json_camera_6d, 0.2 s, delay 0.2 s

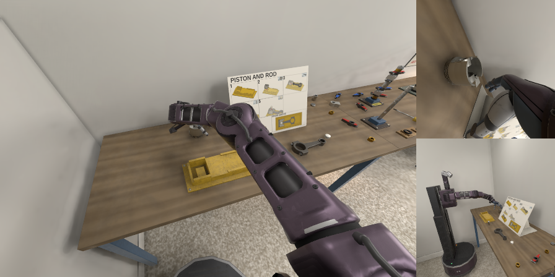R -9 -56 710, 61 53 59, -4 -72 69, 81, tips 13 -10 103, 20 88 104, 5 88 105, -9 33 56, -18 33 50. Base. Camera 564, -1 -69 -72
{"arm": {"position": [-0.009, -0.056, 0.710], "rotation": [-0.789, 0.445, 0.424, -0.038, -0.724, 0.689], "gripper": 0.081, "thumb": [0.013, -0.010, 0.103], "index": [0.020, 0.088, 0.104], "middle": [0.005, 0.088, 0.105], "ring": [-0.009, 0.033, 0.056], "little": [-0.018, 0.033, 0.050]}, "base": [0.000, 0.000, 0.000]}

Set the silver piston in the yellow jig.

{"arm": {"position": [-0.015, -0.057, 0.717], "rotation": [-0.785, 0.451, 0.425, -0.038, -0.720, 0.693], "gripper": 0.081, "thumb": [0.013, -0.010, 0.103], "index": [0.020, 0.088, 0.104], "middle": [0.005, 0.089, 0.105], "ring": [-0.009, 0.034, 0.056], "little": [-0.017, 0.033, 0.050]}, "base": [0.055, 0.047, 0.009]}
